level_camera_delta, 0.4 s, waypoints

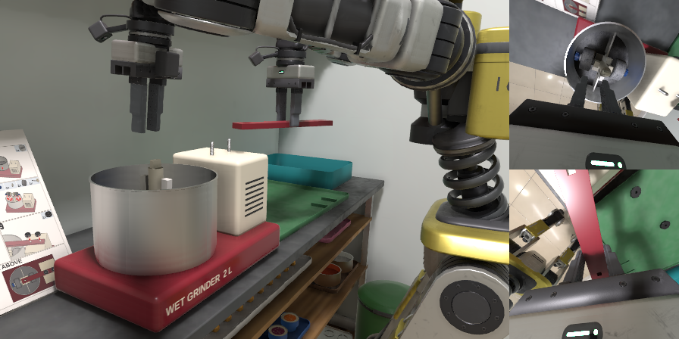R 77 67 904, 0 100 0, -59 0 81, 35. L -170 57 626, -9 100 4, 42 0 91, 25. Base. Camera 348, 0 20 98, 100 -3 0

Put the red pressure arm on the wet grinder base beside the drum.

R500499500500500500465 L500500500500500500500 B500500562
